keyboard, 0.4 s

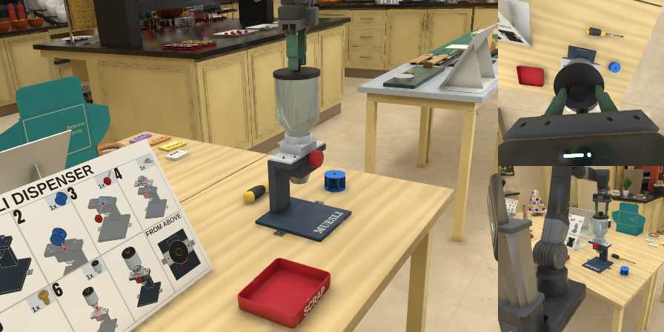R 95 185 1091, 0 100 0, 36 0 93, 55. Base. Camera 1325, -2 36 93, 100 6 0

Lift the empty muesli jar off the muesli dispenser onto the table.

> x40
